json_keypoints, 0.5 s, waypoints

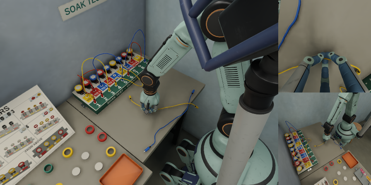R 314 57 18, 1 0 -100, 100 -3 1, 0, tips 0 -4 149, 5 4 149, -5 5 149. Base. Camera -1 489 781, 43 -49 -76, -77 -64 -3
{"arm": {"points": [312.9, 57.1, 138.1, 304.0, 57.3, 18.0, 324.0, 56.7, 18.2], "thumb": [0.0, -4.3, 148.5], "index": [5.4, 4.5, 148.6], "middle": [-5.2, 4.7, 149.3]}, "base": [0.0, 0.0, 0.000]}

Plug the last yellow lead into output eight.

{"arm": {"points": [325.5, 74.0, 170.5, 308.1, 74.9, 50.3, 345.2, 72.7, 50.7], "thumb": [0.0, 13.7, 138.0], "index": [-15.0, -8.0, 134.2], "middle": [16.4, -9.7, 133.0]}, "base": [0.1, 0.0, 0.000]}
